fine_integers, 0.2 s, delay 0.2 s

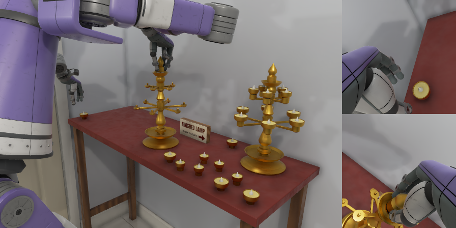R 470 -83 300, 0 0 -100, 98 -18 0, 19, tips 15 29 124, 24 64 126, 6 62 125, -10 43 56. L 506 426 99, 4 2 -100, -92 -40 -4, 46, tips 15 -16 125, 24 -78 125, 6 -77 125, -10 -40 66. Base. Camera -406 -649 431, 82 49 -29, 51 -86 1
46975,-8347,29998,-24137,-20087,-68,1894,1454,2915,12443,2353,6377,12566,586,6241,12480,-1024,4325,5603,50617,42573,9929,-25949,17038,-385,4605,1504,-1640,12467,2405,-7770,12543,648,-7720,12538,-985,-4036,6601,0,0,0

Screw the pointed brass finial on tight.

46986,-8340,29995,-24138,-20098,-48,2880,1429,2512,12458,2365,6859,12578,585,6703,12499,-1024,4279,5705,50601,42557,9901,-25950,17037,-382,4608,1509,-1647,12468,2408,-7798,12566,602,-7764,12539,-983,-4031,6550,-2,0,0
